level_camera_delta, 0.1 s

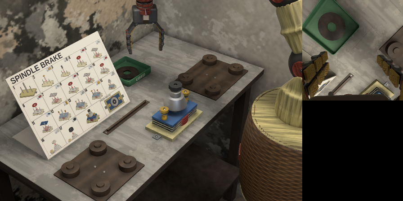R -29 913 1623, 0 100 0, 99 0 11, 107. Base. Camera 1072, 0 58 81, 100 1 0

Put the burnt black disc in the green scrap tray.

done
